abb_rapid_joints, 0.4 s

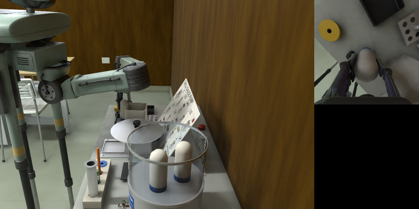R joints 2 103 -88 129 -79 83 -126, 389 331 78, 0 0 -100, 96 -29 0, 47. Torso joints 619. Base. Camera 930 -914 670, -25 88 -39, 96 28 2
MoveAbsJ [1.7,102.8,-88.0,129.4,-79.0,83.4,-125.8], vmax, fine, tool0;
g_MoveTo 47.4;
Set_torso [619.3];
Set_base [0.0,0.0,0.0];

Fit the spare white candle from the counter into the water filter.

MoveAbsJ [2.1,104.0,-85.6,129.0,-76.5,84.6,-125.3], vmax, fine, tool0;
g_MoveTo 37.6;
Set_base [0.0,-0.1,0.0];
